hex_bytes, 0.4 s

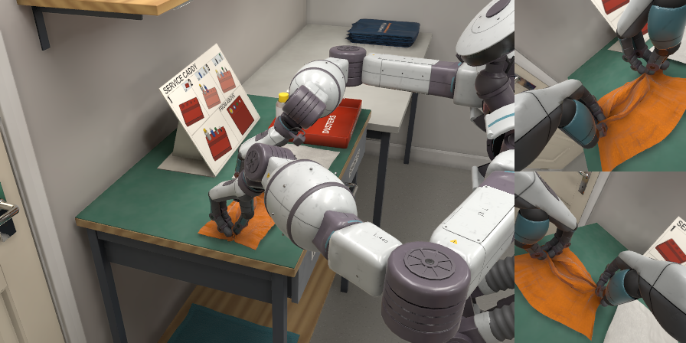R -21 756 1200, -1 100 2, -99 -1 16, 0, tips 27 67 149, 29 85 153, 7 49 148. L -83 780 1041, -2 100 -1, 86 1 -51, 0, tips 25 -47 149, 29 -68 150, 8 -60 153. Base. Camera 799, -1 51 86, 100 3 0

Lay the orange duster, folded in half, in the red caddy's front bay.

7FF7FE7F0800800800FFF8008008008008008008008008008018047DE800800800FFF8007B57E37FD84F7EC800800800800800800
